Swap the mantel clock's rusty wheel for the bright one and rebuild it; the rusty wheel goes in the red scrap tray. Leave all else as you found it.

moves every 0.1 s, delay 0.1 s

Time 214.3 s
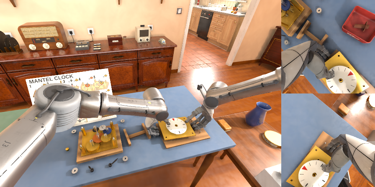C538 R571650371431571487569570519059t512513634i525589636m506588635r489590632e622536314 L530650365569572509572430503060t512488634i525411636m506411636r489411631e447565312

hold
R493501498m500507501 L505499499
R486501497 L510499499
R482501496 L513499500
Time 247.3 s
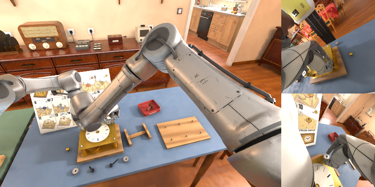C538 R465638365502600503562496578008t516533634i517567635m507548568r489546560e520535336 L430638356502600497456503590008t516466634i517432635m507452568r489453560e408555305

Rt501517495 L503498497500501500500t501483495
Rt501517495 L503498497t501483494
Rt501517495 Lt501483494
Rt501517495 Lt501483494
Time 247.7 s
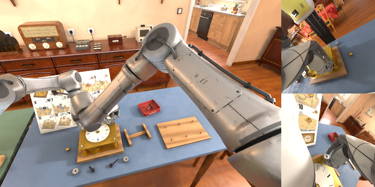C538 R465638365502600503562496578008t516533634i517567635m507548568r489546560e520535336 L430638355501600497457503590008t516467634i518433635m507452568r489453560e408554305

Rt501517495 Lt501482495
Rt501509498i501491498 Lt501491498i501507498
R502499498500502500500t500499500i500499500 L503497497500502500500t500500501i500500501
R502497498500490500500i500501500 L502496497500490500500t500501500i500499500
R502494499500466500500t500499500e522487505 L502494498500467500500
R502492499500448500500t500499500i500500499e537482508 L501493498500448500500t500499499i500498499
R502493498500441501500i500501500e548485510 L500492497500441499500t500499499i500498500
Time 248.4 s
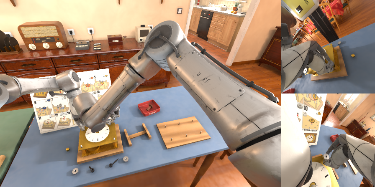C538 R465637365502600503546496589011t515531634i517569636m507548568r489546560e523532337 L431637355501600497441503580012t515470635i518432635m507452568r489453560e403553303

R502495498499439501500t500496500i500505500m500500501r500500501e555493511 L500494498501440499500t500503499i500495500m500500501
R502497498499439501500t499495500i499507500m500499506r500498505e556500510 L500497499501440499500t499505499i499495500m500501506r500502505
R502499499499440501500m500498508r500499506 L501498499501439499500t499504500m500502508
R503500499499440501500m500498508r500499506 L501498498501439498500i499497500m500502508r500501506
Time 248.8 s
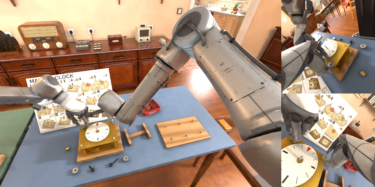C538 R465634365500600503464497593016t515528634i517572635m507548569r489546561e543527341 L431635356502600499400502509016t515472634i517428635m507452569r489454561e382544290

R503500499499439502500m499500506r500499506 L501497498502440499500m500500506r500501506
R503499500499439502500r500499505 L501497499502440499500r500501505
R503499500499439501500m500500502 L502498499502440499500r500501504
R502499500499440501500m500500502e488518504 L502498500501440499500m500500502r500501502
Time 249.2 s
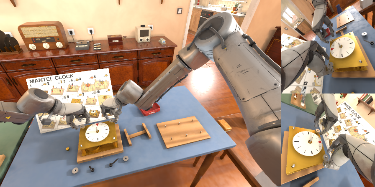C538 R465635365498600502406497534019t514526634i516576635m507547578r489544570e557530342 L431635356502600501428502430019t515474634i517424635m507453578r489456569e373533280

R502499499499439501500 L500498500501440500500e529478520
R503500500499439500500m500501501 L499498500501440502500e517505518
R501500499499440500500e454541501 L498502497499440503500e513525521
R499501499499440499500e449551498 L498503495499440502500
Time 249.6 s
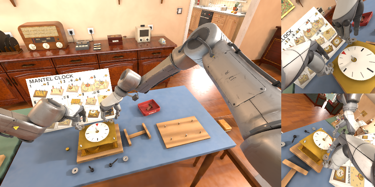C538 R465635365496600500413497451019t514526634i516576635m507547580r489544571e548538343 L431634357502600504506504400019t515474634i517424635m507453580r489457571e381525285

R501505499500440498500 L500505496499440502500
R502507499500440498500 L502505499500440503500
R502505497499452498500 L503506498499453503500
R500501496499475498500 L503502497499476502500
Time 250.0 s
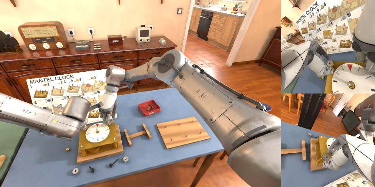C538 R465638366498600498479497402020t514526634i516576635m507547580r489544571e527556340 L430637356499600503579502439019t515474634i517424635m507453580r489457571e393533296

R501499496
hold
L501499499500500501500t500502500
Lt500503501
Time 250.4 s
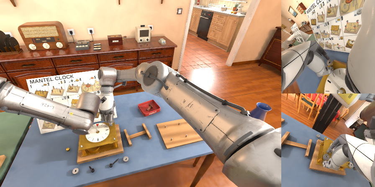C538 R465638365500600496501496400019t514526634i516576635m507547580r489544571e519561337 L431638355498600501590503457017t515472634i517424635m507453580r489457571e398535299

hold
R503499498 Lt500503501
R503499498 Lt500504500
hold
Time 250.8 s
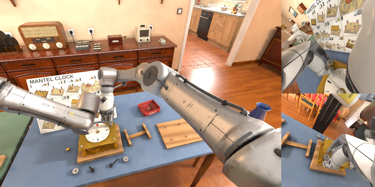C538 R465638365500600496501496400019t514526634i516576635m507547580r489544571e519561337 L430638355497600501590503457018t515473634i517424635m507453580r489457571e398535299

hold
Lt499504501
Rt500502500i500499500 Lt500501501
R502499498t501505500i500495500 Lt501497500i500503500
Rt501505500i500492500 Lt501496500i500507500
Rt501505500i500495500 Lt501495500i500509500
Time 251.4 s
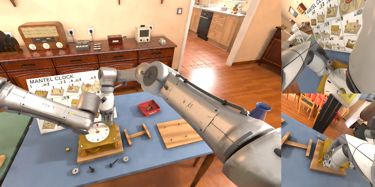C538 R465638365500600496501496400015t515529634i516573635m507547580r489544571e519561337 L431638355497600501590503457016t515472634i517426635m507453580r489457571e398535299

Rt501504500i500495500 Li500503500
Rt501504500i500496500 Lt501497500i500498500
Rt500503499i500496499 Lt500499499i500503499
Rt501509497i502490497m500500497r500500498 Lt500494498i501509498m500500498r500500498
R501499498500504500500t501516495i502485495r500500497 L501499499500504500500t501489497i502516496m500500496r500500497
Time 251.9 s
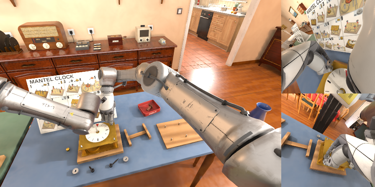C538 R465638365500600496501496400010t515532635i516569636m507547580r489544571e519561337 L430638355497600501590503457010t516467634i516428635m507453580r489457571e398535299

R502499498501523500500t501516495i502485495m500500496r500500497 L501499499500523500500t501486496i503518495r500500497e487497491
R502499498501544500500t501517495i502484495m500500497r500500497 L501499499500544500500t501487496m500500496r500500497e473494481
R502498498500556501500t501516496m500500497r500500497 L501499499500556500500t501487496m500500497r500500497
R502498499500560502500t501516495m500500497r500500497 L502499499500559499500t501487496m500500497r500500497e457500468
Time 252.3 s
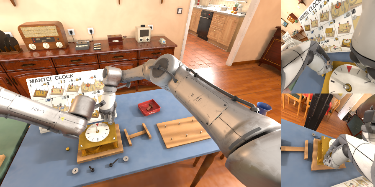C538 R465638365500600497470498404008t516533634i517567635m507547576r489544567e529555341 L430637356497600502573503431007t516465633i517431635m507453576r489457568e393532296

R502499499500560502500t501516495m500500497r500501497 L502500499500559498500t501487496m500500497r500500497e456510465
R502499499500560502500t501516495m500500497r500501497 L501500499501560498500t501487496m500500497r500499497
R502499500500559502500t501516495m500500497r500501497 L501500499501559498500t501487496m500500497r500499497
R502498500500559502500t501516495m500500497r500501497 L501500499500559499500t501486495m500500497
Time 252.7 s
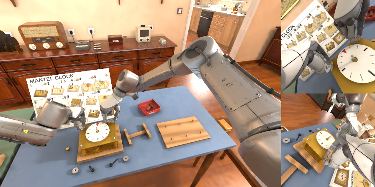C538 R465638365498600499409498459008t516533634i516568635m507548572r489545563e554544345 L430637356499600503496503400007t516465633i517431635m507453572r489456564e376534282

R502499500501560501500t501516495m500500497 L502500499500559499500t501486495m500499497r500499498
R502499500501560501500t501516495i503483494m500501497r500501499 L502499499499559498500t501485495e511506514
R501498500501559501500t501515495e464470492 L502500499499558498500t501485496i502514496r500499499
R502498501501559501500t501515495e469491496 L502500499499559499500t502484495i502512496m500499499r500498499e522524528
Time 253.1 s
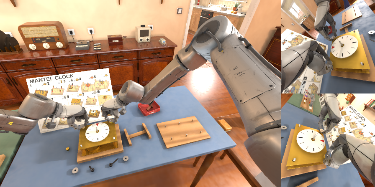C538 R465637365497600500409497541008t516534634i516568635m507548568r489546560e555530342 L430637356502600503422503437008t516467633i517433635m507452568r489455561e375533281

R503499500501559499500t501516495i502484495e475513501 L503499499499558499500t502485496e528532533
R504499499501560498500t501517495i502485495 L503500499498558500500t502485496e534538534
R504499499501560497500t501517495 L503500499498558501500t502484495
R503499498501559498500t501516496 L503500499499558501500e550536536
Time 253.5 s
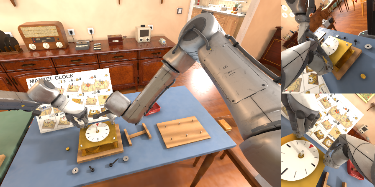C538 R465637365497600502471497596009t516533634i517567635m507549567r489546560e543530341 L430637356503600501401503517009t516467634i517433635m507451568r489453560e384543292

R503499498501559498500t501516495 L504500499499559501500
R503499498501555498500t501517495 L504500499498555501500
R503499497500535498500t501517495 L505499499498535502500
R502499497500514498500t501517495 L505499498499513502500
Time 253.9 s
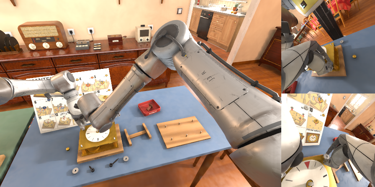C538 R465638365500600503551497586009t516532634i517566635m507549567r489546560e525535338 L430637356503600498446503584008t516466633i517432635m507451568r489453560e404554304

R502498498t501517495 L504500497500502501500
Rt501517495
Rt501513496i502489496 Lt502489497i501510497
R502499498500500500500t500504499i500496499 L504500498500501500500t500496499i500503499
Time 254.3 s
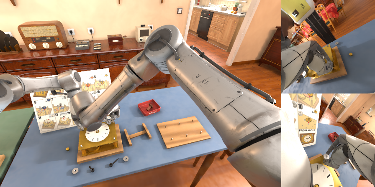C538 R465638365502600503562497578009t516533634i517567635m507549567r489546560e522536337 L430637355502600497456503590009t516467633i517433635m507451568r489453560e408554305

R502498498500498500500t500499500i500501500 L504499498500498500500t500501500i500499500
R502495499500478500500e513491503 L503497498500478500500
R502493500500455500500t500499500e531483507 L503494498500456500500i500499500
R501492499500442501500i500501500e545484510 L502493498500443500500t500499500i500498500
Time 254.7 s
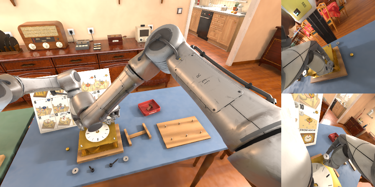C538 R465637365502600503554496584011t515531634i517568635m507549567r489546560e523535337 L430637355502600497447503585012t515469634i517432635m507451568r489453560e405554304

R501494498500440501500t500498500i500503500e551489510 L502493498501440500500t500501499i500497500
R502497498500440501500t499496500i499506500m500499504r500499503e554496509 L502495499501440499500t500502499i500496500
R502499498499439501500i499506500m500499506r500498506 L501496500501440498500m500500501r500501501
R502499499499439501500m500499506r500497507e552506506 L501498500501439498500t500503501i500497501m500501506r500502505
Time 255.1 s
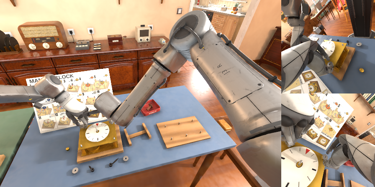C538 R465635365500600504476496597015t515529634i517571635m507548568r489546561e541529341 L430635355501600499402502520014t515470633i517429635m507451568r489453560e384546292

R502499499499439501500t500499500m499500507r500499506 L502498500502439499500i499498501m500502508r500503507
R503499498499439501500m499500506r500500505 L502497499502440499500i499498500m499502508r500503507
R503499498499439502500m500500505r500500503 L502497499502440499500t500501500m499500506r500501506
R503499499499439501500 L503497500501440499500m499500502
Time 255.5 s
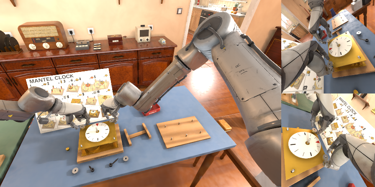C538 R465635365498600502411497545019t515526634i516575635m507547577r489544569e557530342 L430635356502600501421502439018t515473634i516425636m507453575r489456567e373536280

R503500499499439501500m500500502r500500501e480519504 L502497501502439499500m500500502e526473516
R502499499499440501500 L500498501502440500500m500500502r500500501e518496516
R502500498499440500500e462537503 L498501498500440502500e508521516
R501501498499439499500e454546501 L498502496499440502500e517529524
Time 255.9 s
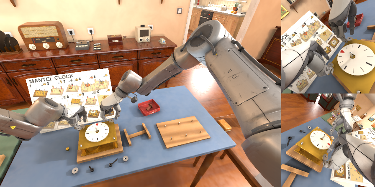C538 R464635366496600500407496463019t515526634i516576635m507547580r489544571e550536343 L431634357502600504493504400019t515474634i516425635m507454579r489456571e380525284

R502504498500440498500 L499504495499440502500e532519532
R503506498500440498500e435553487 L502505497499440502500e543514536
R503506498500444498500 L502505498499444502500e544514533
R503504497499464498500 L502504497499464503500
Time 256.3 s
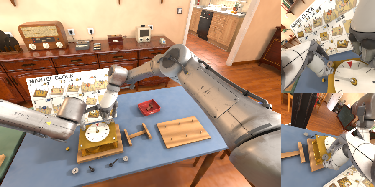C538 R464636366497600498467497406019t515526634i516576635m507547580r489544571e531553342 L430636356500600503570502429019t515474634i516424635m507453579r489457571e390534294

R502499496499485498500 L502501497500485503500
R503498496500496498500
Lt500502501
Rt500502500i500499500 Lt500501501
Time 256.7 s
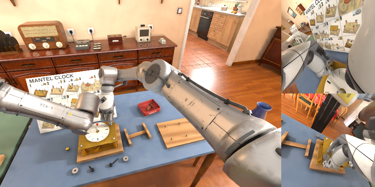C538 R465637365499600496498496400019t515526634i516576635m507547580r489544571e520560338 L431637356497600502589503455017t515472633i516424635m507453579r489457571e397536299

Rt501505500i500495500 Lt500498501i500504501
Ri500492500 L500499499t501496500i500507500
Rt501504500i500495500 Lt501495500i500505500
R502499498t500504500i500495500 Lt501495500i500506500m500500501
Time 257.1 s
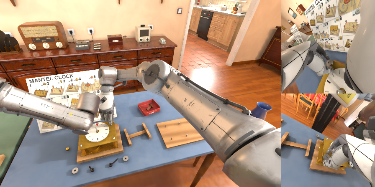C538 R465637365500600496499496400013t515530634i516572635m507547580r489544571e520560338 L430637356497600502589503455014t515470634i516427636m507453579r489457571e397536299

Rt500499500i500499500 Lt500501500i500502500
Rt500505498i501493498m500500499r500500499 Lt500497499i501507498m500499500
Rt501512496i502487496m500500497r500500497 Lt501490497i502512496m500500497r500500497
R502499498500504500500t501517495i502484494m500500496 L501499499500504500500t501484495i502517494
R502499498501523500500t501516496i502485495r500500497 L501498499500523500500t501485496i502516495m500500496r500500497
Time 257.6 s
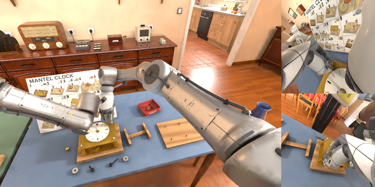C538 R465637365500600496499496400009t516532634i517568635m507547579r489544570e520560338 L430637356497600502589504455009t516467634i517431635m507453579r489457570e397536299

R503499498501544500500t501515496i502485495m500500497r500500497 L501498499500544500500t501485496i503517495m500500497r500500497e470495480
R503499498500556501500t501515496m500500497r500500497 L502498499500556499500t501485495m500500497r500500497
R503499499500558501500t501515495m500500497r500500497 L502499499500558499500t501485495m500500497r500500497e461497469
R502499499500559502500t501515495m500500497r500501497 L501499499500559499500t501485495m500500497r500499497
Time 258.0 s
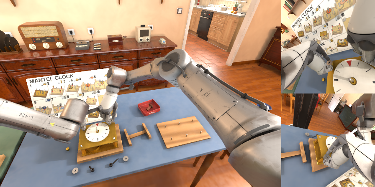C538 R465638365499600498449498414008t516533634i517567635m507547575r489544566e537553343 L430638356498600502555503417008t516466634i517432635m507453575r489456566e387534292

R503499499500559502500t501515495m500500497r500501497e549476501 L502498499500559499500t501485495i502516495m500500497r500499497e469501471
R503499499500559502500t501515496m500500497r500501497 L502499499500559498500t501485495m500500497r500499497
R502499499501558502500t501515496m500500497 L501499498500559498500t501484495i502515495m500500497r500499498
R502499498501559501500t501514496m500501497r500501498 L501498498500558498500t501484495m500500497r500499498
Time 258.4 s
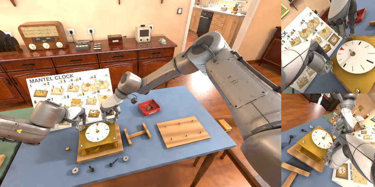C538 R465638365498600500402498480008t516533633i517568635m507547571r489545562e557541344 L430637356499600502475502403008t516467634i517433635m507453571r489455562e375533281

R502499498500559501500t501515495 L501498499500558498500t501484495m500499498r500499499e510507513
R501499499501559501500t501515496r500501499e464471492 L501499499499558499500t501484495r500499499
R501499499502558501500t501515496e468492496 L502498499499558499500t501484495m500499499e521524527
R503499499502558499500t501516496e469507499 L502498500499558499500t501484495e525535530
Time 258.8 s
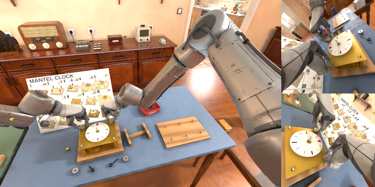C538 R464637365497600501420496560009t516533634i517567635m507548568r489546560e551527341 L430637356502600502411503454008t516467634i517433635m507452568r489454560e377534284

R503500498501559498500t501516495 L502499500498558500500t501483495
R503500498501559498500t501516495e448506492 L502499500498558501500t501483495e543537536
R502499499501559498500t501515495 L503499499499558501500t501484495
R502499499501559498500t501515495e448512488 L503499499499557501500t501484495
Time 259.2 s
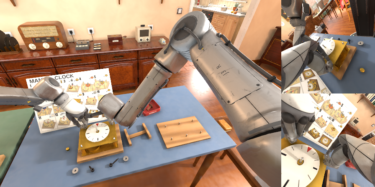C538 R465637365499600503490497599008t516533634i517567635m507548568r489546560e536529340 L430637356503600500407503536009t516467634i517433635m507452568r489454560e389547295

R502499498501555498500t501516495 L503498499499553501500t501484495
R502499497501535498500t501516495 L504498499498535501500t501484495e537522516
R502499497500514499500t501516496 Lt501484495
Rt501516496 Lt501484495
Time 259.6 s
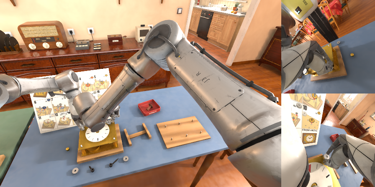C538 R465638365502600503558497582009t516532634i517567635m507548568r489546560e520534336 L430638355503600497452504588008t516467634i517433635m507452568r489454560e406554305

Rt501516496 Lt501484495
Rt501512497i502489497 L503498498500500501500t501488497i502511497
R502499498501501499500t500504499i501496499 L503498498500502501500t500496499i500504499
R502499498500498499500t500499500i500500499 L503498498501499500500t500501500i500499500
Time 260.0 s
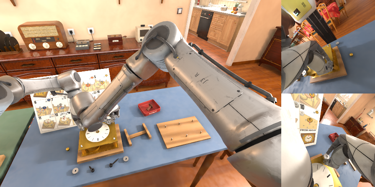C538 R465638365502600503560496580009t516533634i517567635m507548568r489546560e520534336 L430638355501600496454504589009t516467634i517433635m507452568r489454560e407556305

R502496499500478500500i499500500e513492503 L502496498501479500500
R502493500500456500500t500499500i499500500e531483507 L502493499500456500500i500499500
R502492499500443500500t500499500i500501500e543484510 L501492498500444500500t500500499i500499500
R502494498500440500500t500497500i500503500e553490512 L501493498501441500500t500502500i500497500
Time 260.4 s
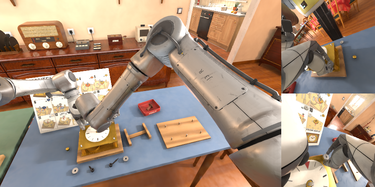C538 R465636365502600504535496594012t515531634i516569635m507548568r489546560e525530337 L430636356501600497431503572012t515469634i517431635m507452568r489454560e399553302

R502497498499440501500t499496500i500504500m500500501r500500501e555497511 L501496499501441499500t499505500i500495500m500501503r500501503
R502499498499440501500i500504500m500500504r500498505 L501497500501441498500i499495500m500502506r500502506
R503499499499439501500i500503500m500500506r500497507 L500498499501440499500i500496500m500501509r500502508
R503499499499439501500t500499500i500502500m500500506r500498507e544511505 L501498499502441499500i500498500m500501508r500502507
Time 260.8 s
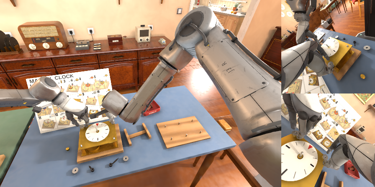C538 R465635365500600504453496588017t515527634i516572635m507548569r489546562e545527341 L430635356502600499400502498017t515473634i516427635m507453571r489455563e379545288

R503499499499440501500i500502500m500501505r500499506 L501498499502441499500m500500505r500501505
R503500499498440501500m500500502r500500504 L502498499502441499500
R503499500498440501500m500500502 L502498499501441499500m499499502
R503499500499440501500m499500502 L502498500501441500500r500500501e534463520
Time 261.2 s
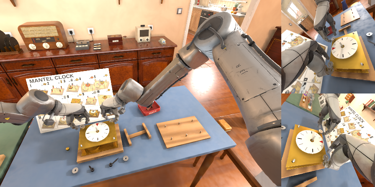C538 R465635365498600502403497522019t515526634i517575635m507548576r489543570e557531342 L431635356502600501435502424019t515474634i517425635m507454578r489457571e374532280

R503499500499440500500 L500498501502441501500e530482521
R501500499499440500500m500500502e458536503 L498500498501441502500m500500501e520505520
R500501498499439499500e450545500 L497502496500441502500e516524522
R501504498499440498500e443551494 L498505495499441502500e525525528
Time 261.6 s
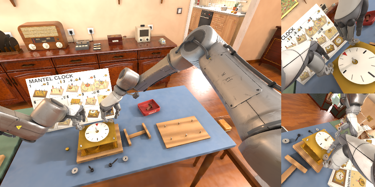C538 R464635365496600500419497441019t515526634i517576635m506548578r489543571e546540344 L431634357502600504513504401019t515474634i517424635m506453580r489457571e384524287

R501505499499440498500m500499501e434554486 L500507496499441502500e539519534
R502506498499444498500m500499501e433552479 L502506498499445503500e544515533
R502503497499464498500m500499501e453536482 L503504497499465503500e530511522
R502500496500485498500m500500501
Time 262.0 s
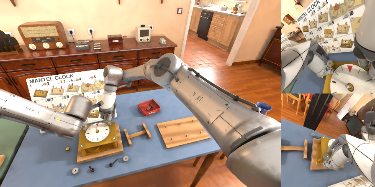C538 R465637365498600497489497401019t515526634i517576635m507547579r489543571e525558339 L430637356499600502581502442019t515474634i517424635m507453580r489457571e396531297

L501499498500497502500
Lt500502501
hold
Rt500501500 Lt500501501
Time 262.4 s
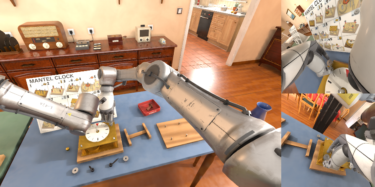C538 R465637365500600497502497400019t515526634i517576635m507547580r489543571e520561338 L430637356497600502588503452017t515472634i517424635m507453580r489457571e399532299

Rt501505500i500497500 Lt500498500i499504500
Ri500493500 Lt501496500i500508500
Ri500491500 Lt501495500i500504500
Rt501504500i500497500 Li500505500
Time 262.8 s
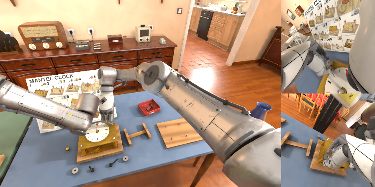C538 R465638365500600497502497400014t515530634i517573635m507547580r489543571e520561338 L430637356497600502588503452014t515471634i516427635m507453580r489457571e399532299

Rt500499500i500496500 Lt501497500i500499500
Rt500504499i500496499m500500499 Lt500498499i500505499
Rt501509498i501492498m500500496r500500497 L501498499t500493498i501510497m500500497r500500497
R501499498500504500500t501508498i501495498 L500498499500504500500t500493498i501511497
R502499498500523500500t501508498i501494498m500500497r500500497 L500499499500523500500t500492498i501511497m500500496r500500497
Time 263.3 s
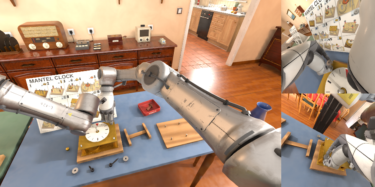C538 R465637365500600497502497400010t515531634i517568635m507547579r489543570e520561338 L430637356497600502588504452009t516467634i516429635m507453579r489457571e399532299

R502500498501545500500t501508498i501493498m500500497r500500497 L501499499500543500500t500492498m500500497r500500497e470496481
R502499498501557501500t501509498i501492498m500500497r500500497 L501499498500555499500t501490497i502510497m500500497r500500497e456503471
R502498499500560502500t501510498i501490498m500500497r500500497 L501499498500558499500t501488497i502512497m500500497r500500497e451509465
R502499499500560502500t501511497i501489497m500500497r500501497 L500499498500558499500t500488496i502514496m500500497r500500497
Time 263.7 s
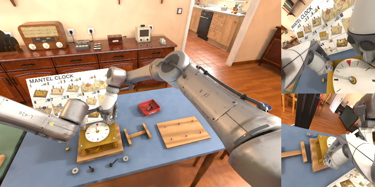C538 R465638365500600498451498413009t516533634i517567635m507547574r489544566e537554343 L430638356497600502553503416008t516466634i516431635m507453575r489457566e388532293

R501499500500560502500t501512497i502487496m500500497r500501497 L500499499500558499500t501487496i503516495m500500497r500499497
R501499500501560502500t501514496i502485495m500500497r500501497 L500499499500558498500t501486495m500500497r500499497
R502499501501560502500t501515496i502484495m500500497r500501498 L500499499500558498500t501485495m500500497
R502499500501559502500t501514496m500501497r500501498 L501499499500558498500t501485495m500499497r500499498
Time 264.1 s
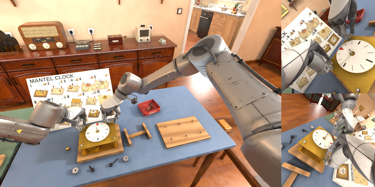C538 R465638365498600500402498479007t516534634i518567635m507547571r489545562e558543345 L430637356499600502474502403008t516466634i517432635m507453571r489456563e374533281

R501499501501559501500t501514496r500501499 L501499499500558498500t501485496e509508512
R501498501501560501500t501514496r500501499e458465490 L501499499499557499500t501485496m500499498r500499499
R502498502502560500500t501514496e466488495 L501499499499557499500t501484495i501513496r500498499e522522527
R505499501502560499500t501516495i501486495e473510500 L502499500499558499500t501484495e525533530
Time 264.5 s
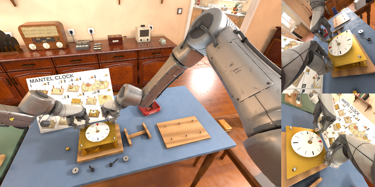C538 R464637365496600501420496560008t516533634i518566635m507548568r489546561e549526341 L430637356502600502411503454008t516466634i518432635m507452568r489455561e377534284

R506500500501560498500t501516495 L502499500499558500500t501484495
R506500500501560498500t501515495i502485495 L502499500499558501500t501484495e540538534
R506499500501560498500t501514496 L503499499499557501500t501485495
R506499499501560498500t501514496 L503499499498557501500t501484495
